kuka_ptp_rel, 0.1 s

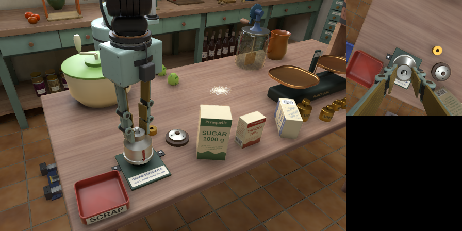R joints 16 48 83 0 49 -34, 890 -250 122, 0 0 -100, -31 95 0, 39. Torso joints 149. Camera 1420 -435 555, -72 40 -57, 48 88 2

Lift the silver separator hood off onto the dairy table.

PTP_REL {A1 0.01, A2 -0.52, A3 -0.06, A4 0.02, A5 0.55, A6 -0.03}
GRIP(29.4)
